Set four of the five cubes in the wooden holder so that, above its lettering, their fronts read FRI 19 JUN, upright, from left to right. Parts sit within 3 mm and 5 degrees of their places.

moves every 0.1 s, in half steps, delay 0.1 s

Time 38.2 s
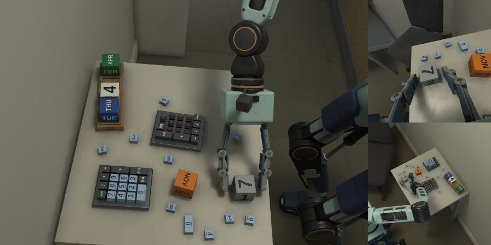C554 R543690357503570429400500495064e568574457

hold
hold
hold
hold
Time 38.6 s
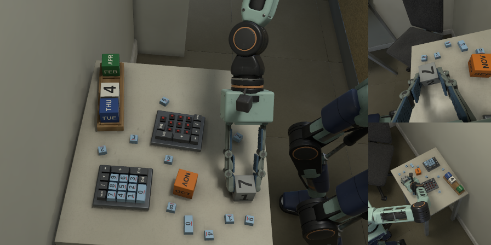C554 R543690357503570429400500495039e568575457

hold
hold
R500484500504500502500
R500470500510500501500
R502466498520500500500
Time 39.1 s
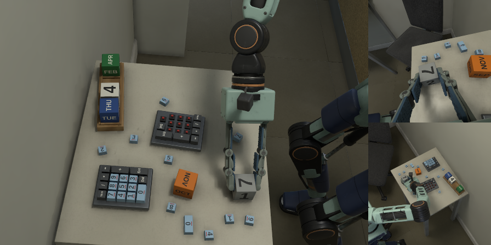C554 R543688357503572431400500496039e568573456

R502472496528500501500
R499480494532500501500
R500490496534498500500
R500494496536498502500
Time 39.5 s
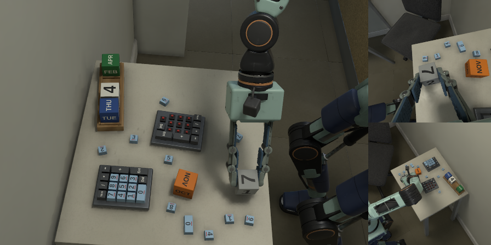C554 R544683356503585447400500495039e569553437

R499496494536500502500
R499496494538500502500
R499496494538500502500
R499496494536500502500
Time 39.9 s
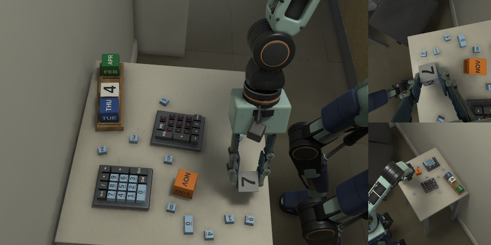C554 R544682355502596472400500495039e575540406

R502498496536498502500
R500500496539498504500
R500500496539500504500
R502502496538500502500
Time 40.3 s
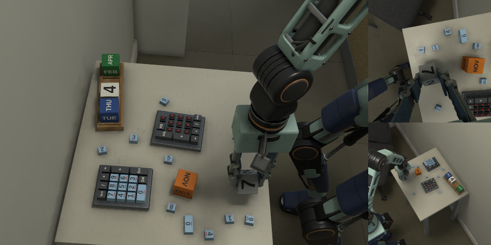C554 R544682354500600499400500494039e584537380

R502502498538500502500
R502502496538500502500e526536423
R502504496536498502500
R500504498536498502500
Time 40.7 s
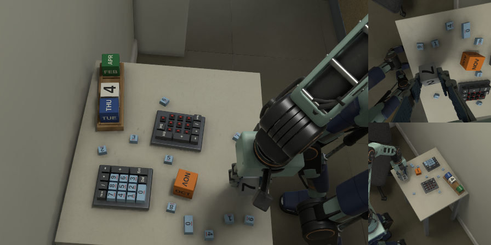C554 R544682353499595530400500494039e592545357

R500504498536500502500
R500504496536500502500
R502506496536500502500
R502514496534498502500
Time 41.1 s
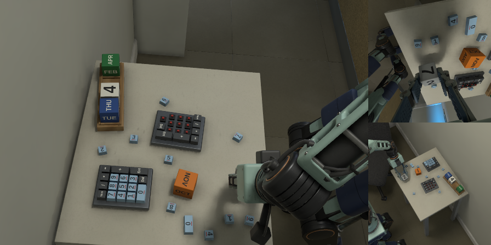C554 R544682352498586552400501495039e595554347

R502522496532498503500
R500530498524500501500
R500532500516500502500
R500526500
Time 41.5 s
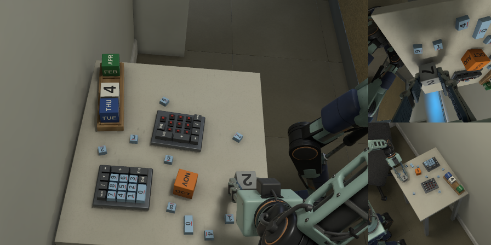C554 R544688352496572569400500494039e596570336

R500516500
R500506500
hold
hold
R500502500500500500525
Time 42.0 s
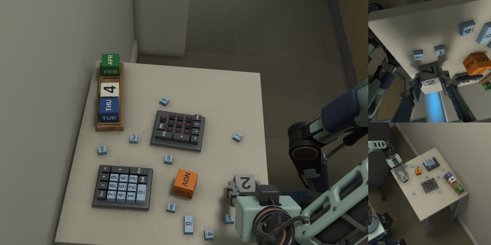C554 R544690352496571570400500494039e596575334

hold
hold
hold
hold
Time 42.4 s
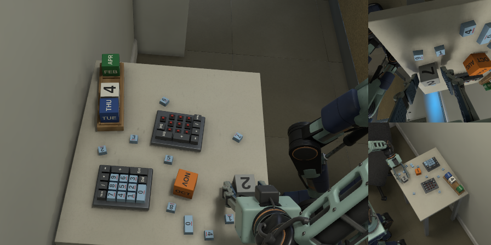C554 R544690352496571570400500494063e596575334

hold
R500496500496500498500
R500486502490500499500
R500480504482500500500
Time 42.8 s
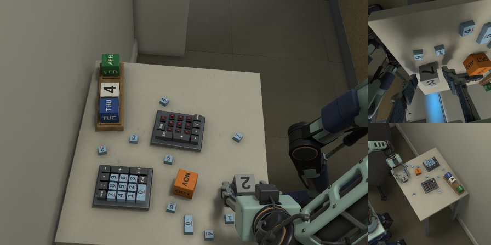C554 R544690351496573569400500494064e596574334

R500480504474500499500
R498486504468500497500
R498492504464500498500
R501496506464500498500
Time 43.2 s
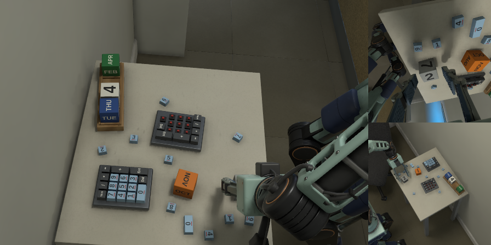C554 R544686352497585552400500494064e595560342

R499498506464500498500
R499500506463500496500
R499500506463500496500
R499500506462500498500
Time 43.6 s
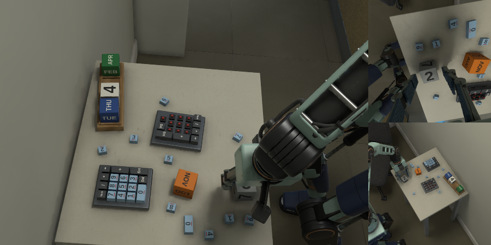C554 R544686354498596526400500493064e591548355

R499500506462500498500
R501500506463500496500
R499500506463500496500
R499502506462500498500
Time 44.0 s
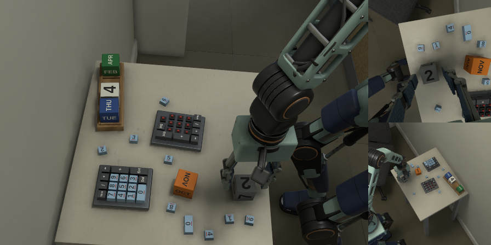C554 R544686355500600498400500493064e584541374

R499502508462502498500
R501502508461500496500
R501504506461500496500
R500506504461500496500e457552665
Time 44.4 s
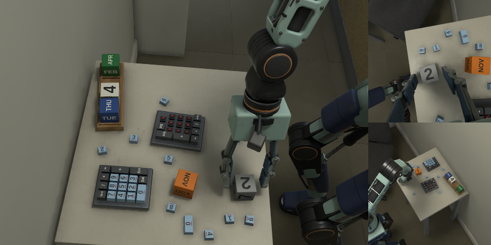C554 R544686356501596471400499494064e574541401

R500504504459500496500
R500504504459500496500
R500506504459500496500
R500506502459500496500
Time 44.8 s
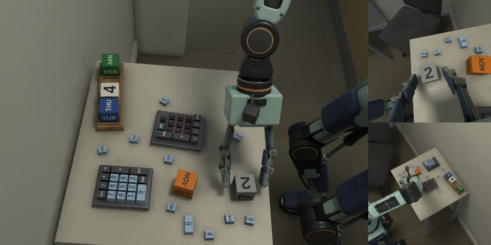C554 R544687357503584445400500494064e568554435

R500506504462500498500
R500506504462500498500
R502506502461500496500
R500506502466500498500
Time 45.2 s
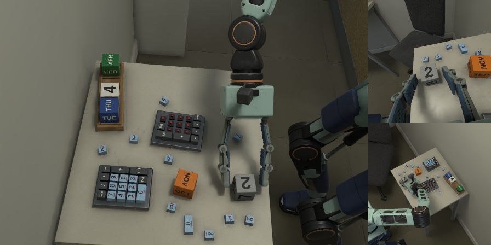C554 R544688358505564424400500494064e570577462

R500504502472500499500
R500504500482500500500
R500502500
hold
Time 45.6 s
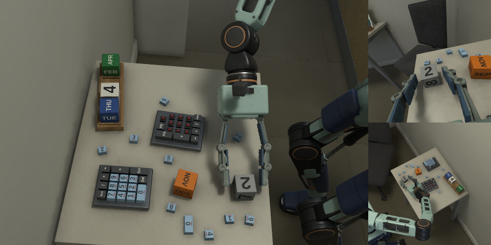C554 R543689358505550413400499494064e576596474

hold
R500506500
R500512500
R498514500498500500500
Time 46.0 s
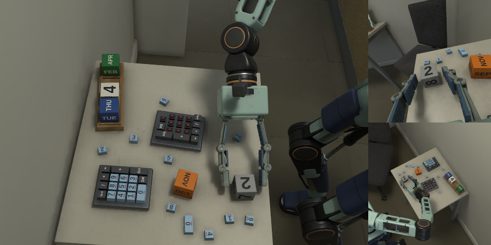C554 R543690358505550414400499494064e576596474

R498510498
R500506500
hold
hold
